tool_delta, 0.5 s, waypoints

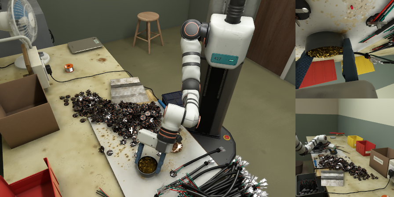R 35 701 423, -27 81 -52, 89 0 -46, 74. Camera 725, 0 65 76, 100 0 0

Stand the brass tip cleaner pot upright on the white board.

R501501501500500500510
